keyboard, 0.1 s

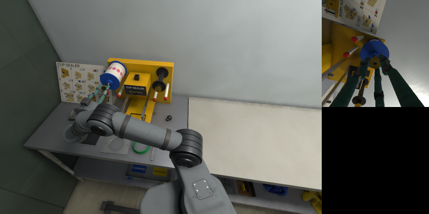R -316 521 621, 16 -1 99, -86 -49 13, 35. Base. Head -15 47. Camera 808, 0 73 68, 100 0 0

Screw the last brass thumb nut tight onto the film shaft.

> w3 x9
